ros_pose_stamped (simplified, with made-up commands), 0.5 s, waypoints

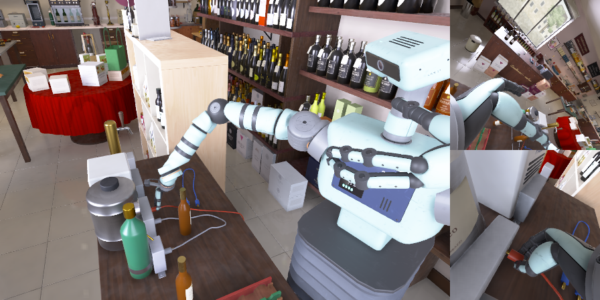R 385 -628 56, 38 19 -90, -33 -88 -33, 10, tips 12 26 104, 18 51 105, 4 48 105. L 426 92 698, -17 -99 -4, -90 13 42, 81, tips 13 10 103, 18 -89 104, 3 -89 105. Base. Camera 713 198 822, -55 -67 -50, -78 63 2
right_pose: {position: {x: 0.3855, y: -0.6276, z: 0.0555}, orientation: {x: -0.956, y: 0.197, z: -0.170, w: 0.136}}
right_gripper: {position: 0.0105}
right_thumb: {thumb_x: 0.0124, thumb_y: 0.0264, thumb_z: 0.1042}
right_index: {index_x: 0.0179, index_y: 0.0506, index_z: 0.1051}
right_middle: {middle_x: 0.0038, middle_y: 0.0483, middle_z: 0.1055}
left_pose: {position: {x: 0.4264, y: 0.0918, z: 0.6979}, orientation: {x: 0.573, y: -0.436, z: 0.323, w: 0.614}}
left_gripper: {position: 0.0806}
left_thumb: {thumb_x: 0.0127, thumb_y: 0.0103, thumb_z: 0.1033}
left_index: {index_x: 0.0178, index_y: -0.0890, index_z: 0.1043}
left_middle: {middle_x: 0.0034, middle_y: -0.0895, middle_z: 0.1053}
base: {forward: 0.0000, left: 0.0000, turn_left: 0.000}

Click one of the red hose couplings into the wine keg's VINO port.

right_pose: {position: {x: 0.4043, y: -0.6261, z: 0.0569}, orientation: {x: -0.956, y: 0.196, z: -0.171, w: 0.137}}
right_gripper: {position: 0.0000}
right_thumb: {thumb_x: 0.0152, thumb_y: 0.0485, thumb_z: 0.0962}
right_index: {index_x: 0.0168, index_y: 0.0346, index_z: 0.0990}
right_middle: {middle_x: 0.0037, middle_y: 0.0402, middle_z: 0.1013}
left_pose: {position: {x: 0.4242, y: 0.0919, z: 0.6982}, orientation: {x: 0.572, y: -0.436, z: 0.324, w: 0.614}}
base: {forward: -0.0001, left: 0.0000, turn_left: -0.001}
